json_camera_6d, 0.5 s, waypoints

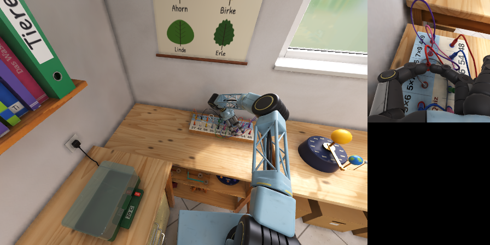R 426 -3 1195, 72 55 42, -10 68 -73, 4, tips 0 -16 158, 30 125 157, 0 12 161, -30 126 156. Base. Camera 932, 0 -70 -72
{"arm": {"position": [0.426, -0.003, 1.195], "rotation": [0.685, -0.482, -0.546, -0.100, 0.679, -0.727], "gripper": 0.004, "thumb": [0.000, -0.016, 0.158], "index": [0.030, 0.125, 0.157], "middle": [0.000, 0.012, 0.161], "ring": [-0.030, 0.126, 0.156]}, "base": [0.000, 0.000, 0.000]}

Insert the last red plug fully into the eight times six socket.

{"arm": {"position": [0.426, 0.002, 1.199], "rotation": [0.684, -0.484, -0.546, -0.100, 0.680, -0.727], "gripper": 0.000, "thumb": [0.000, -0.001, 0.149], "index": [0.030, 0.124, 0.157], "middle": [0.000, -0.013, 0.144], "ring": [-0.030, 0.126, 0.156]}, "base": [0.000, 0.000, 0.000]}
